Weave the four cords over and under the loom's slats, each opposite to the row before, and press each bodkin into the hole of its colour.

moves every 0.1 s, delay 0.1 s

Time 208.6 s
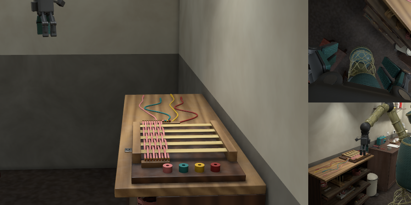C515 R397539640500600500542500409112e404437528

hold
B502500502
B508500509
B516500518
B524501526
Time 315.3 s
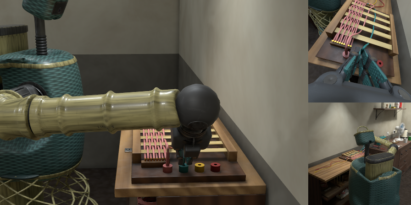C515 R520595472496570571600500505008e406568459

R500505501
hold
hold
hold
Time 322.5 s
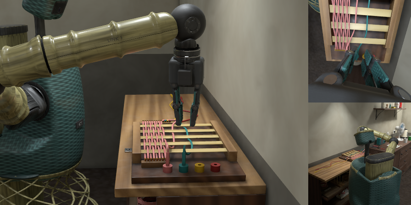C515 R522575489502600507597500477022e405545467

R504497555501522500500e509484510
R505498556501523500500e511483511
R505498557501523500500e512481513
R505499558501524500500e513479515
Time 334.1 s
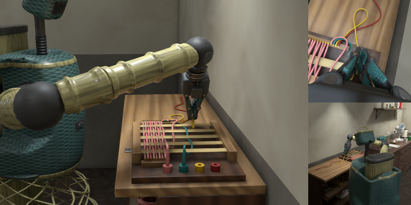C515 R533594559498590543600500505004e435564470

R500499497510500501500
R500498497510500501500
R500497497510500500500
R500498497510500500500e494516494
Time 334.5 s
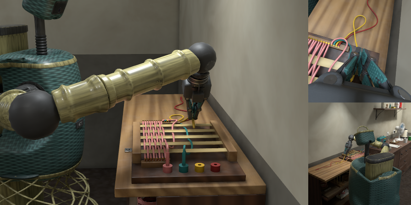C515 R533593558497583555600500506004e433569468

R500498496510500501500
R500498495511500501500
R500497493514499500500
R500499490514500501500
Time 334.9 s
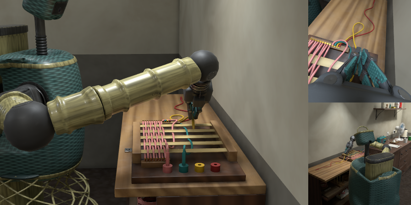C515 R533592556496573568600500506004e430575465

R501503487508500501500
R500506488500500500500
R500506491493500499500
R500506492488500499500
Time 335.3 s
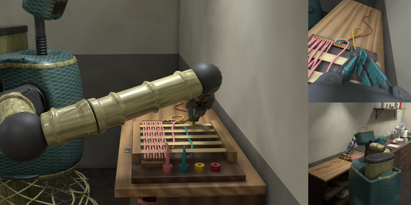C515 R534593551495565576600500506004e427580463

R501507492485500500500e503488503
R500508492484500500500e505488504
R500509492483500499500e506486505
R500507493485500499500e504488504
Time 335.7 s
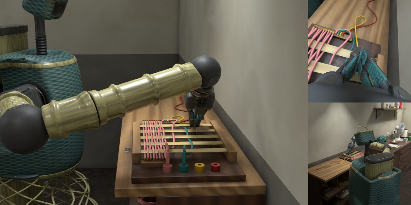C515 R534596547496579562600500506004e428575464

hold
R500501499498500500500
hold
hold
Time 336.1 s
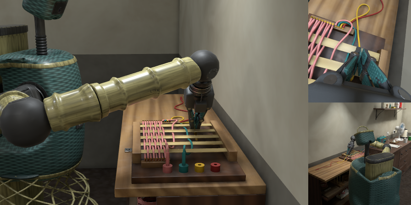C515 R534598545497586550600500506004e429572465

hold
hold
R500500501500500500512
hold
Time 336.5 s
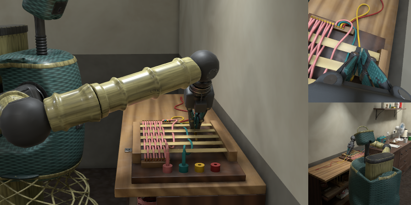C515 R534598545497586550600500506004e429572465

hold
hold
R500495499
R499485497501501500500
